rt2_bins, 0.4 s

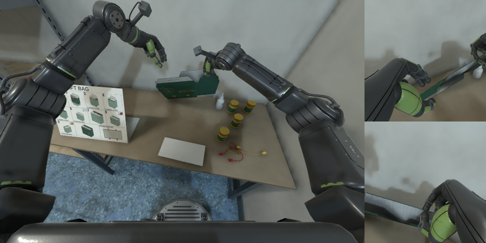R 686 -110 1086, 36 22 -91, 93 -13 34, 0, tips 17 36 107, 20 49 106, 6 45 62, -10 42 56, -22 42 51. L 644 90 1154, -1 -41 -91, -98 18 -7, 31, tips 15 -24 124, 24 -70 126, 6 -70 125, -10 -40 66, -22 -39 60. Base. Head 0 50. Camera 102 0 1394, 64 0 -77, 0 -100 0

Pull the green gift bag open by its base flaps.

0 90 111 131 132 160 115 255 128 128 128 128 128 128 128 128 128 128 128 128 128 128 128 128 128 128 128 128 128 173 128 128 128 128 128 128 128 128 128 128 128 128 128 128 128 128 128 128 128 128
